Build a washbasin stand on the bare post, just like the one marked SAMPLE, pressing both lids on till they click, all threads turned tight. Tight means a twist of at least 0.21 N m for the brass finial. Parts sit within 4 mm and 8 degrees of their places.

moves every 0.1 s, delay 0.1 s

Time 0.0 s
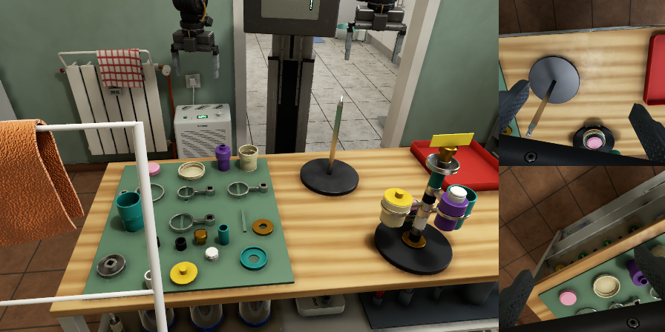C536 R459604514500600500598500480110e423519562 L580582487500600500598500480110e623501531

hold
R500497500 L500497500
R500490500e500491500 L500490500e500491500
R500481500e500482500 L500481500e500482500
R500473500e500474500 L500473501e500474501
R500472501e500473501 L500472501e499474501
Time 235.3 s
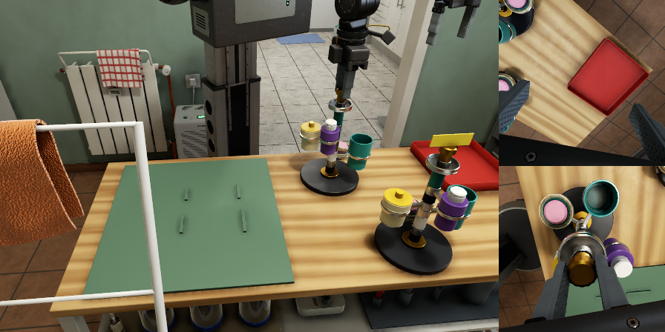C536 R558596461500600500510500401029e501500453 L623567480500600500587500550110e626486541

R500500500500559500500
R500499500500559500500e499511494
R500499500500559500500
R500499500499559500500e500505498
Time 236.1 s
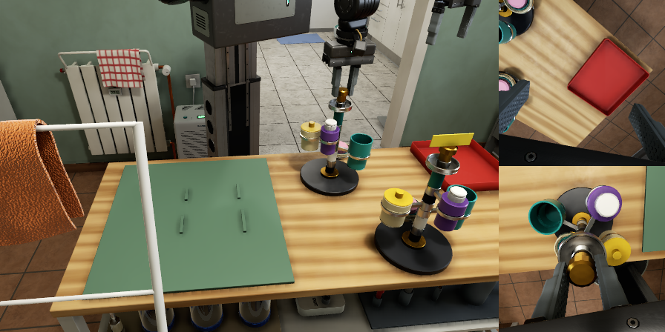C536 R558596461500600500401500489029e501507449 L623567480500600500587500550110e625486541

R500500500500558500500e501496502
R500500500500559500500e500499501
R500500500500558500500e501496503
R500500500500559500500e501500501
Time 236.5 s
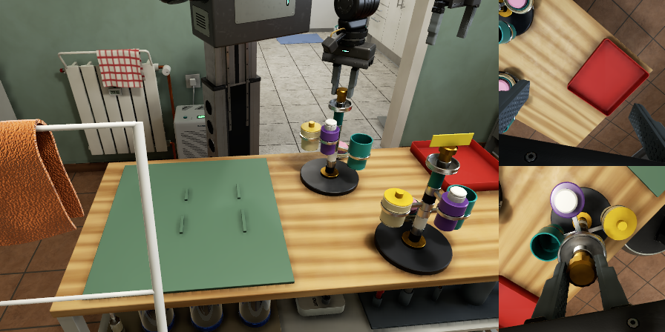C536 R558596461500600500416500554029e501506449 L623567480500600500587500550110e626486541

R500500500500559500500e501501500
R500500500500559500500e500500500
R500500500500559500500
R500500500500559500500e500501500
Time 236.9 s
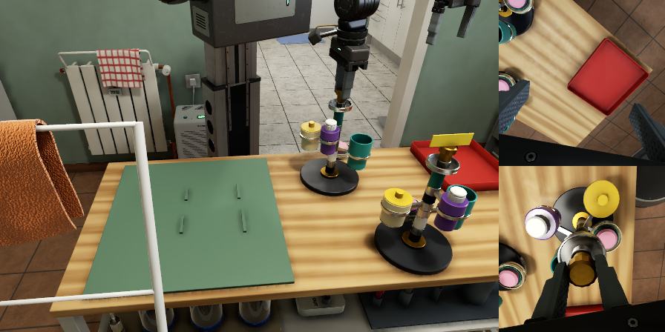C536 R558596461500600500488500599029e501506449 L623567480500600500587500550110e626486541

R500499500500553500500
R500499500500543500500e500500500
R500499500500529500500
hold
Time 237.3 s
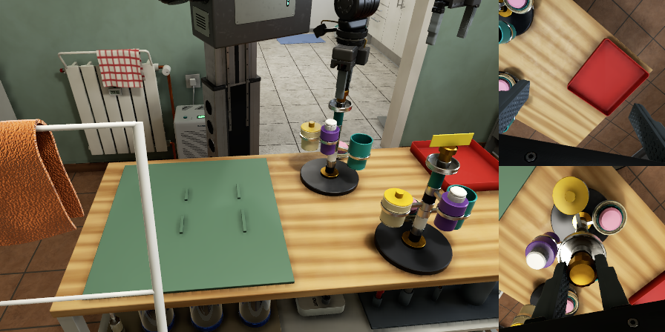C536 R558596461500600500555500584029e501508449 L623567480500600500587500550110e625486541

R500499500500504500500
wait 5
R501499500
hold
hold
hold
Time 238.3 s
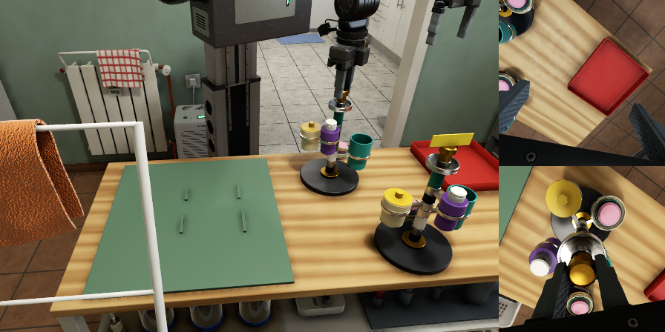C536 R558596461500600500564500577029e501508449 L622567480500600500587500550110e626486541

R501499500500500500512
hold
hold
R500499500
R499500500500497500500
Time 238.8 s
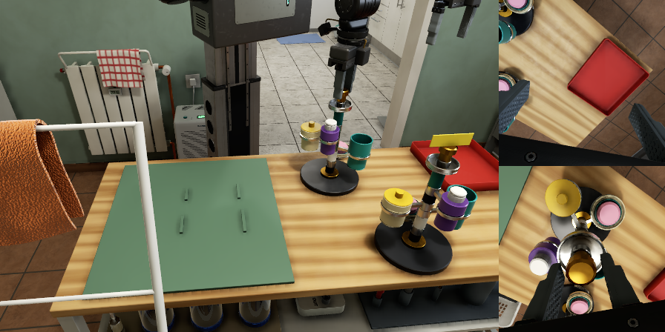C536 R558596461500600500564500577041e501508449 L623567480500600500587500550110e626486541

R499500500500485500500
R500500500500470500500
R500499500500455500500e501489506
R500500501500446500500
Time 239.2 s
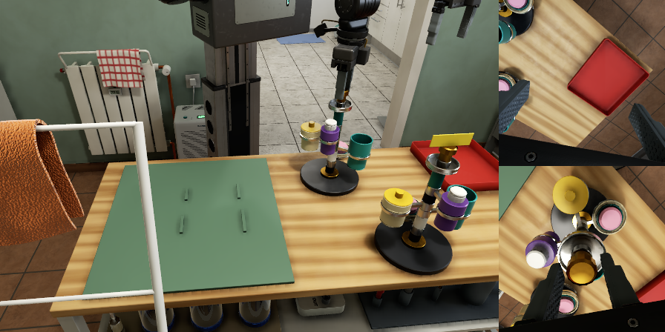C536 R558596461500600500543500590041e501507449 L623567480500600500587500550110e626486541

R499500501500442500500
R500500501500441500500e502487508
R499499500500442500500
R500499499500441500500
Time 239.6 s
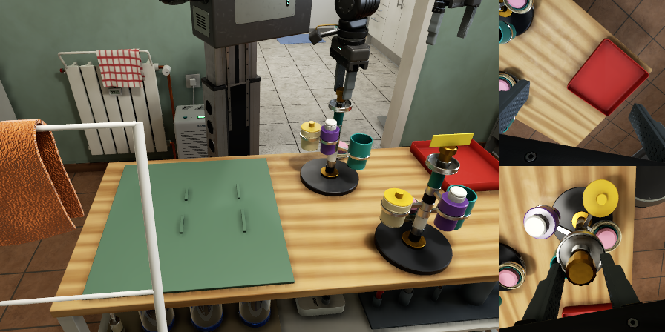C536 R558596461500600500469500595041e501502452 L623567480500600500587500550110e626486541

R500500500500441500500e502487509
R500500500500442500500
R499500500500442500500
R499500500500442500500e502487511
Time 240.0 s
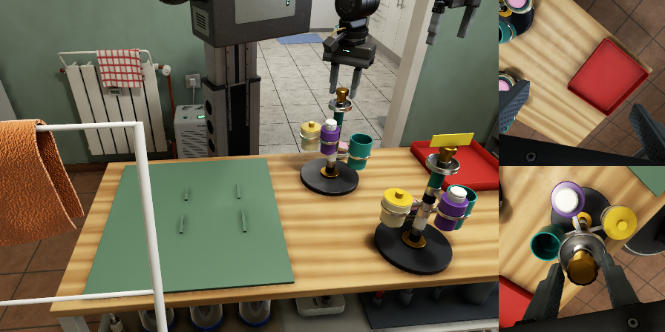C536 R558596461500600500411500546041e502497455 L623567480500600500587500550110e626486541

R500500500500441500500
R500499500500441500500e502491509
R500499501500442500500
R500500500500441500500e499499500
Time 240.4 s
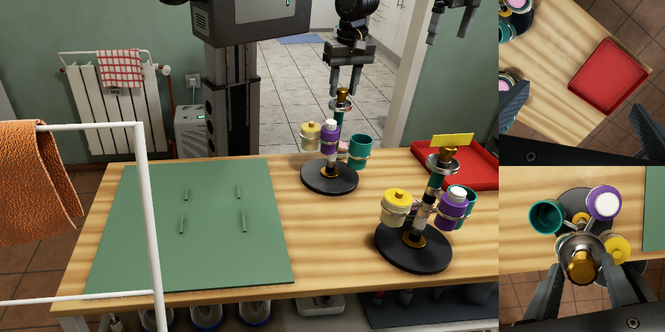C536 R558595461500600500405500470041e503493459 L623567480500600500587500550110e626486541

R500500500500441500500
R500500500500441500500e499501498
R500500500500441500500
R500500500500442500500e498502496
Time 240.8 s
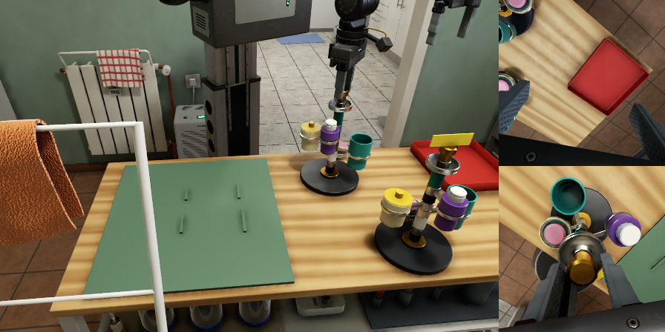C536 R558596461500600499453500412041e503492460 L623567480500600500587500550110e626486541

R499499500500441500500
R499500500501442500500e498502497
R500500500500441500500e499500500
R500500500500441500500e499502498
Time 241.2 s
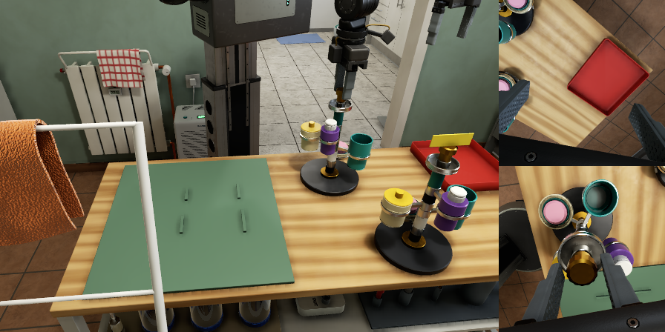C536 R558596461500600500529500404041e503492460 L623567480500600500587500550110e626486541

R500499500500441500500
R500500501500443500500e500501499
R500500501500452500500
R500500500500464500500e499502498
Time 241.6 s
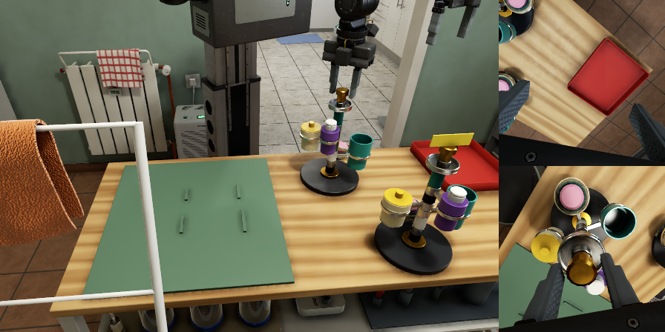C536 R558595461500600500582500443041e503492460 L623567480500600500587500550110e626486541

R499500499500480500500
hold
hold
R500499501500500500460
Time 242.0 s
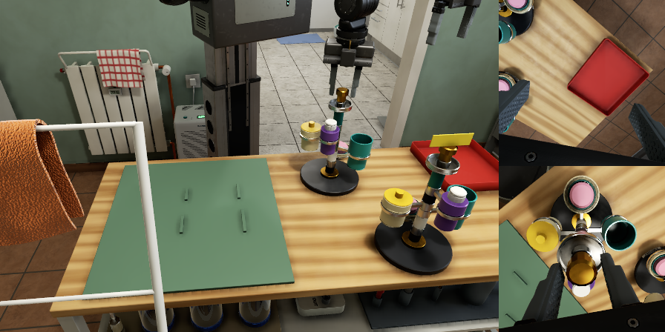C536 R558596461500600500596500474041e503492459 L623567480500600500587500550110e626486541

hold
hold
R500500500
R500500500500503500500
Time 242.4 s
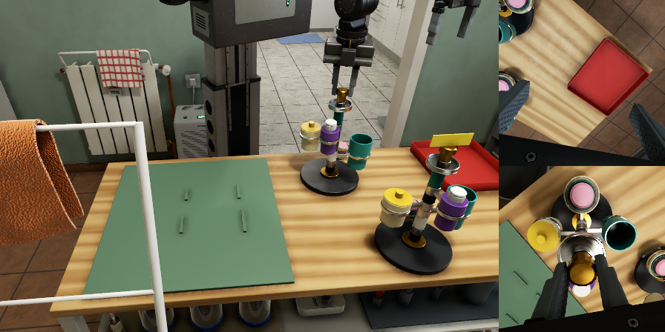C536 R558595461500600500596500474029e503492459 L623567480500600500587500550110e626486541

R500500500500515500500
R500500500500530500500
R500500500500545500500
R500500500500554500500
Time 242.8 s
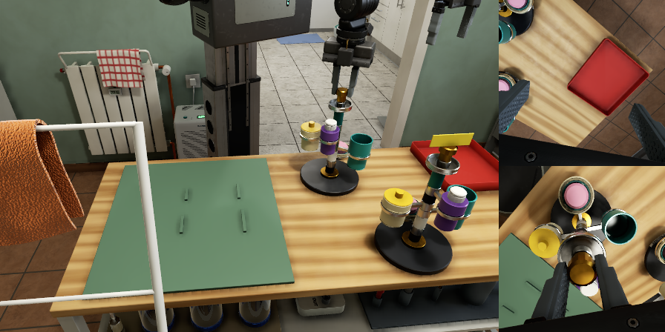C536 R558595461500600500587500450029e502493458 L623567480500600500587500550110e626486541

R500500500500558500500
R500500500500559500500
R500500500500559500500
R500500500500558500500
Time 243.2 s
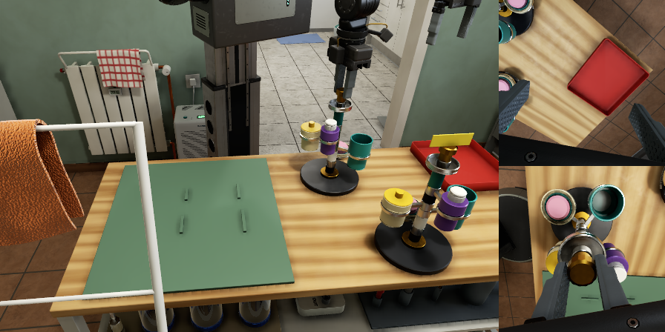C536 R558595461500600500528500404029e502498454 L623567480500600500587500550110e626486541

R500500500500559500500e498511492
R500500500500559500500
R500500501500559500500
R500500501500558499500
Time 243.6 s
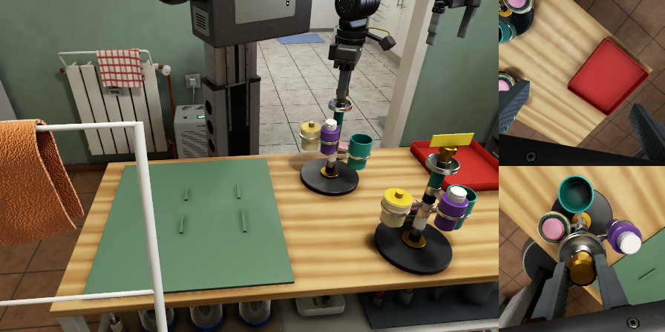C536 R558596461500600500453500412029e501503451 L623567480500600500587500550110e626486541

R500500501500558500500e499509495
R500500501500559500500e499502499
R500500501500559500500
R500500501500559500500e500498501
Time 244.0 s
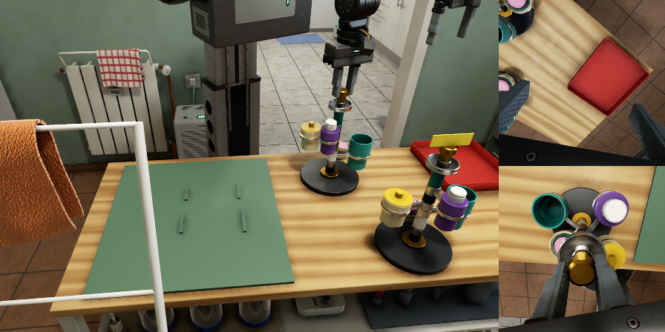C536 R558596461500600500404500471029e501506450 L622567480500600500587500550110e626486541

R500500501500558500500
R500500501500558500500e500498501
R500500501500559500500e500500500
R500500501500559500500e500500500
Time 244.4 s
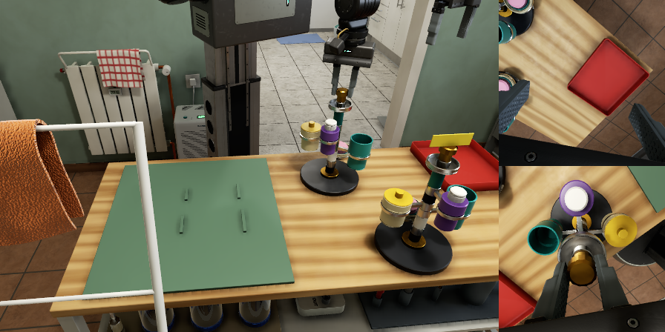C536 R558596461500600500411500546029e501507449 L622567480500600500587500550110e626486541

R500500501500559500500e500500500
R501500501500559500500e500501500
R501500501500559500500e500498501
R501500501500559500500
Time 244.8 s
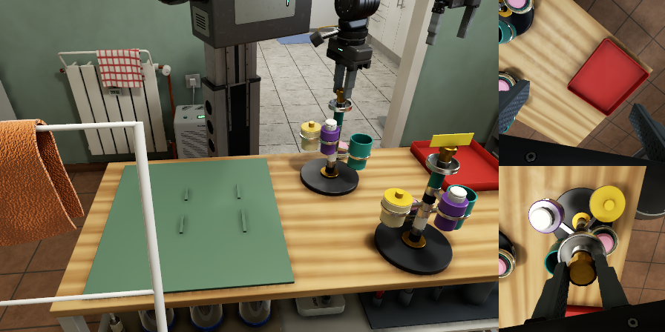C536 R558596461500600500469500595029e501506449 L622567480500600500587500550110e626486541

R501500501500559500500e500501499
R501500501500557500500e500501499
R501500500500548500500
R501500500500536500500
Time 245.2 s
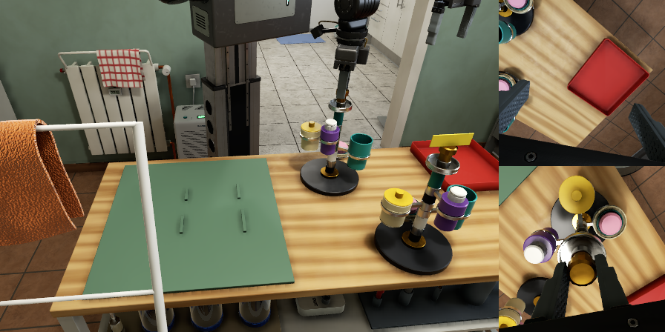C536 R558596461500600500544500590029e501507449 L622567480500600500587500550110e626486541

R501500500500520500500
hold
R501500500500502500500
hold
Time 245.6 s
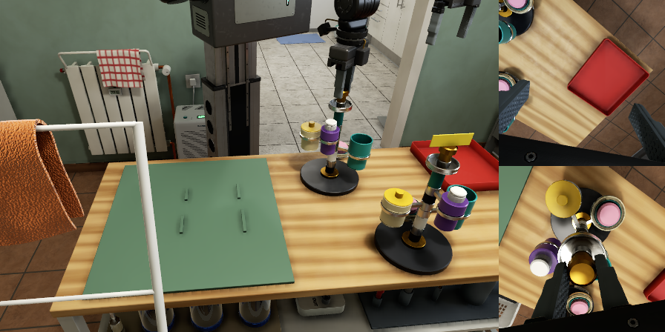C536 R558596461500600500564500577029e501508448 L622567480500600500587500550110e626486541

hold
hold
R501500500500499500512
hold
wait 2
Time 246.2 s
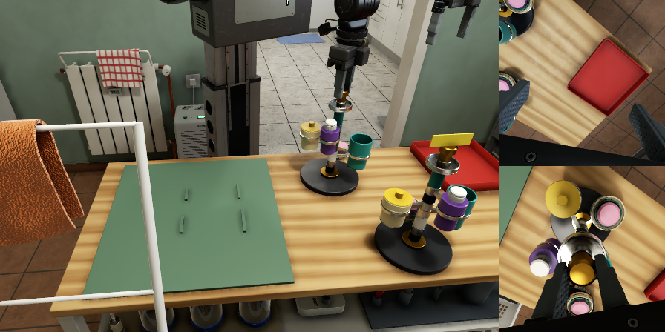C536 R558596461500600501565500576032e501508448 L622567480500600500587500550110e626486541

hold
R499500500
R499500500500491500500
R499500500500476500500e500492504
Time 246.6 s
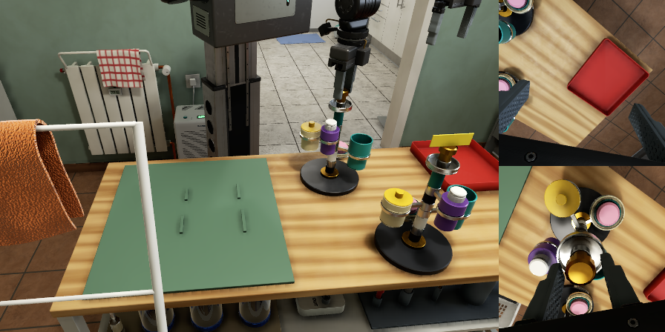C536 R558596461500600500564500577041e501508448 L623567480500600500587500550110e626486541

R500500500500459500500
R500499500500447500500
R500499501500440500500
R500500500500437500500e501485508
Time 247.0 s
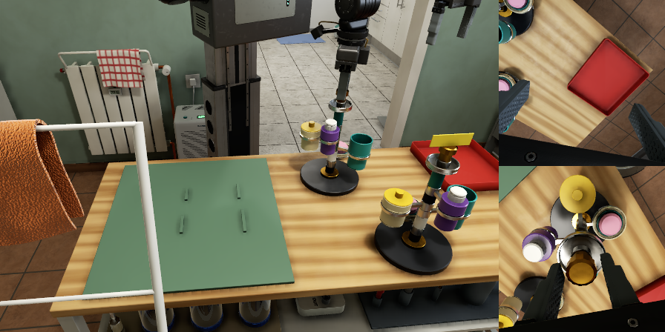C536 R558596461500600500533500594041e501505450 L623567480500600500587500550110e626486541

R499500500500437500500
R499500500500437500500
R500500500500438500500e501486509
R500499500500438499500
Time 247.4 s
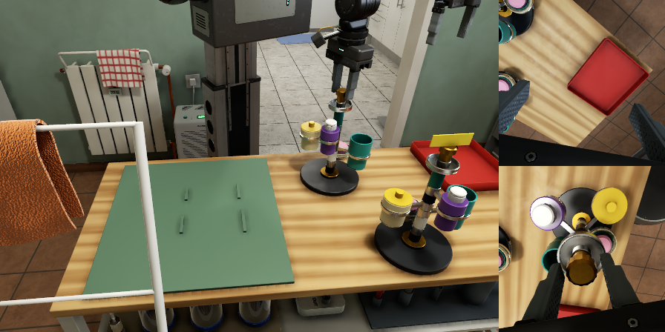C536 R558596461499600500444500583041e502500453 L623567480500600500587500550110e626486541

R500499500500437499500
R500499500500437500500e502486512
R500500500500438500500
R500500500500438500500
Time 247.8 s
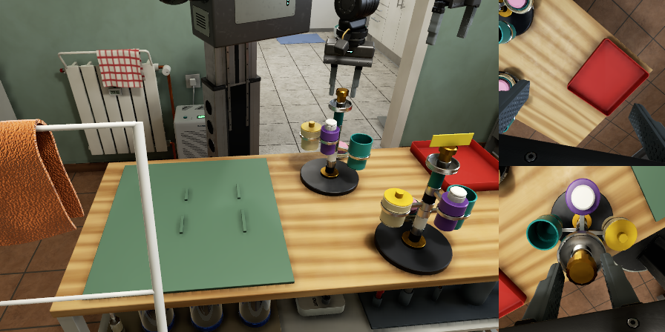C536 R558596461500600500401500515041e502495457 L623567480500600500587500550110e626486541

R500500500500438500500e501494505
R499500500500437500500e500499500
R499500500500437500500
R499500500500437500500e499501498
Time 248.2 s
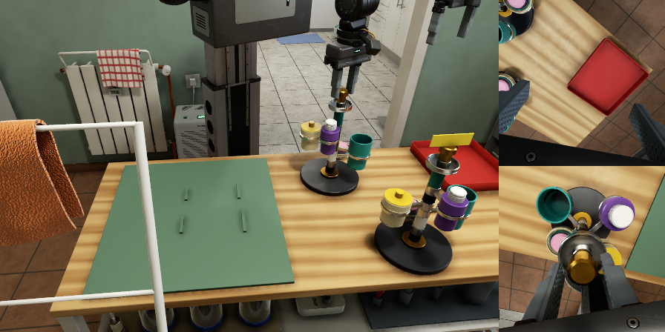C536 R558596461500600500422500437041e503492460 L623567480500600500587500550110e626486541

R500499500500437500500e499502498
R500500500500438500500
R500500500500437500500e500499501
R500500500500438500500e500499500
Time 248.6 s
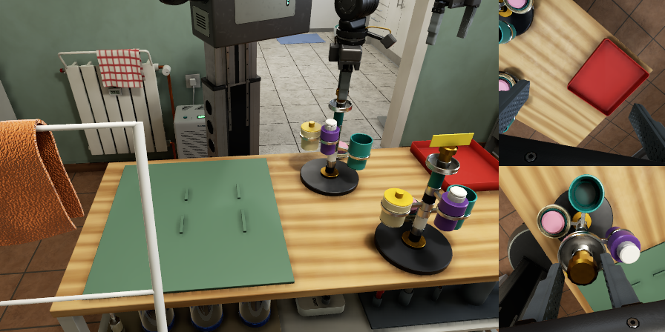C536 R558596461500600500484500401041e503492459 L623567480500600500587500550110e626486541

R500500501501438500500e499502497
R500500500501438500500e500500500
R500500500500437500500e499501499
R500499500500437500500e499500500
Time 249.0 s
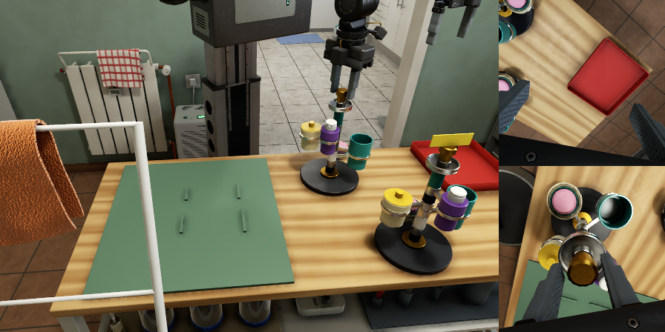C536 R558596461500600500569500428041e503492459 L623567480500600500587500550110e626486541

R500500501500443500500e499502498
R499500500500455500500
R500500500500470500500
R500500500500485500500
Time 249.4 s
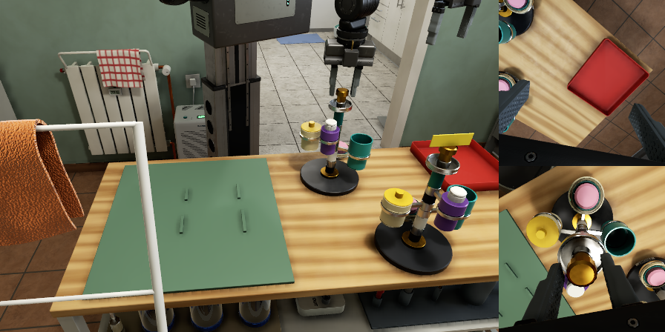C536 R558596462500600500600500494041e503493459 L623567480500600500587500550110e626486541

R500500500
hold
R500499500500501500460
hold
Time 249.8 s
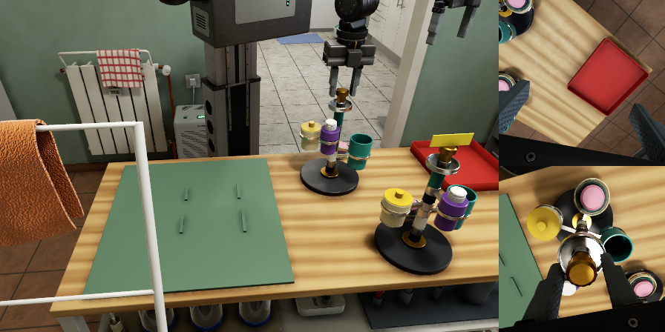C536 R558596461500600500600500507041e503492460 L623567480500600500587500550110e626486541

R500500500
hold
R500500500
hold
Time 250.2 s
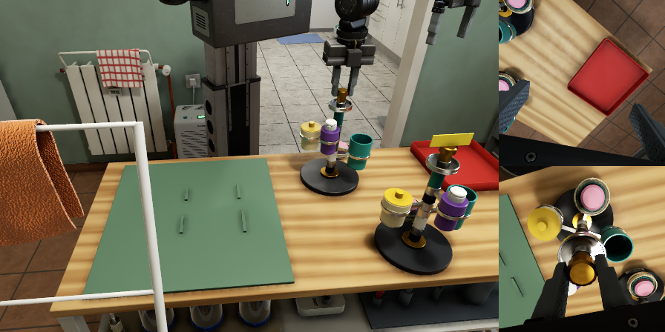C536 R558596461500600500600500507029e503492460 L622567480500600500587500550110e626486541

R500500500500508500500
R500500500500522500500
R500500500500538500500
R500500500500550500500
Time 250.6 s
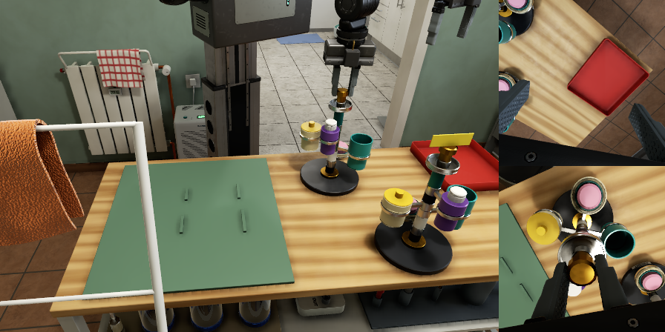C536 R558596461500600500600500495029e503493459 L623567480500600500587500550110e626486541

R500500500500556500500
R500500500500558500500
R500500500500559500500
R500500500500560500500
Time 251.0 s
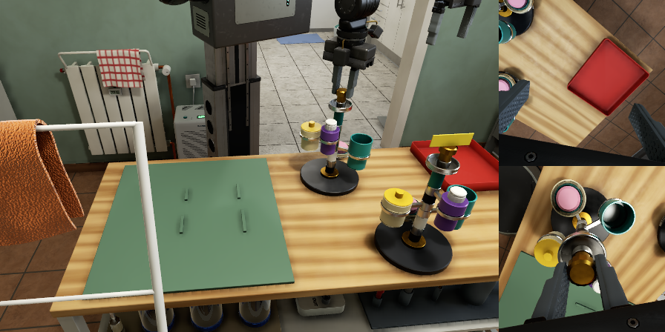C536 R558596461500600500566500425029e502497455 L623567480500600500587500550110e626486541

R500500500500559500500e498511492
R500500500500558500500
R500500500500559500500
R499500501500558500500
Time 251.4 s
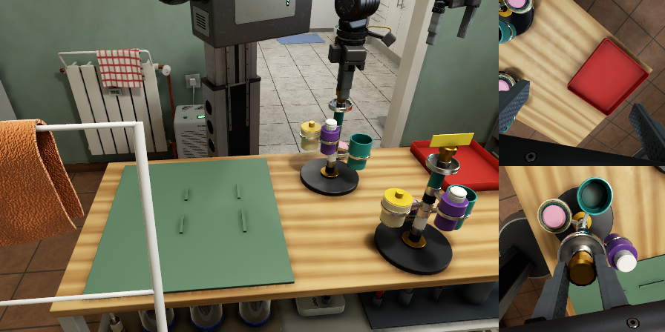C536 R558596461500600500504500400029e501502452 L623567480500600500587500550110e626486541

R499500501500559500500
R499500501500559500500e500510495
R499500501500560500500e501502500
R500500501500559500500
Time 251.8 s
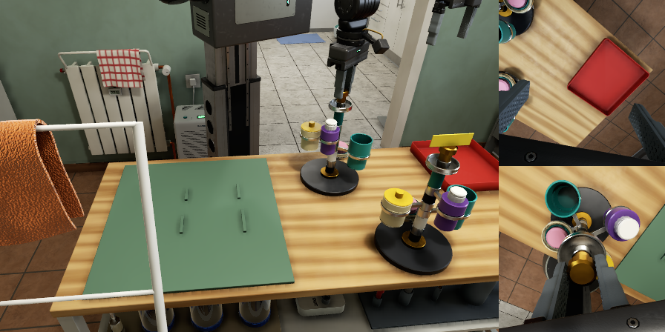C536 R558596461500600500426500433029e501507449 L623567479500600500587500550110e626486541

R500500501500559500500e501499501
R500500501500559500500e501500500
R500500501500559500500e501499501
R500500501500560500500e501500501
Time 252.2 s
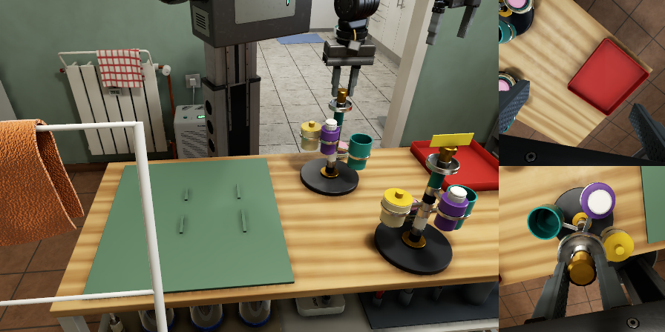C536 R558596461500600500400500504029e501506449 L622567479500600500587500550110e626486541

R500500501500559500500e501500501
R500500501500559500500e501499501
R500500501500560500500
R499500500501560501500e501499501
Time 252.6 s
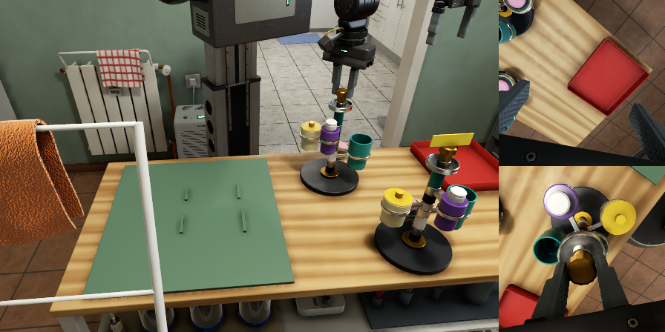C536 R558596461500600499431501572029e501506449 L623567480500600500587500550110e626486541

R499500500501560500500
R499500500500560500500e500498501
R499500501500555500500e500500500
R499500501500544500500
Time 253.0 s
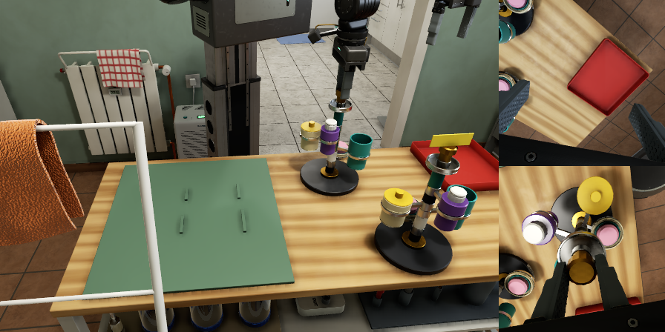C536 R558596461500600500502500600029e501507449 L623567480500600500587500550110e626486541

R500500501500529500500
R500500501500515500500
hold
hold
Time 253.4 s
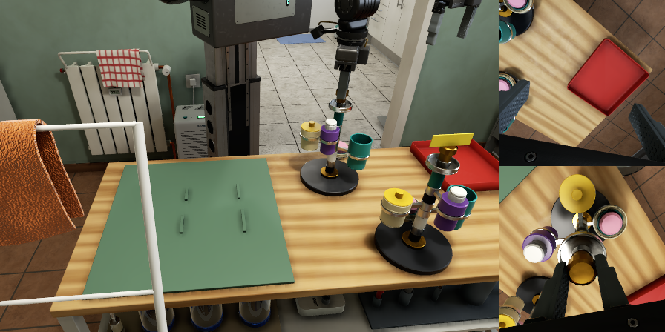C536 R558596461500600500534500594029e501507449 L623567479500600500587500550110e626486541

R500500501500513500500
R500500501500524500500
R500500501501529500500
R500500501501524500500
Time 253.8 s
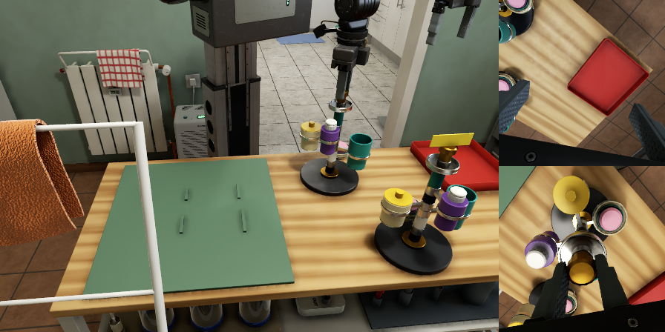C536 R558596461500600500548500588029e501509448 L623567480500600500587500550110e626486541

R500500501500516500500e499501499
hold
hold
hold
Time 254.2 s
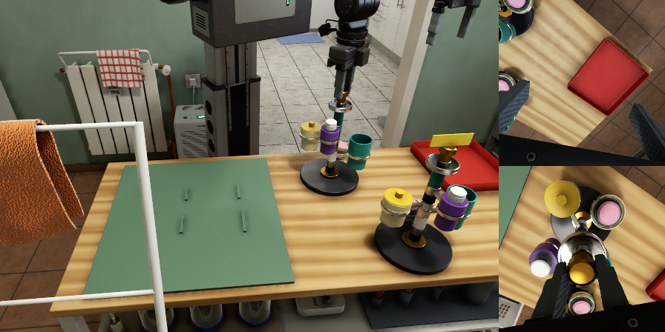C536 R558596461500600500566500575029e501510448 L623567480500600500587500550110e626486541

R500500501500501500531
hold
hold
hold
hold
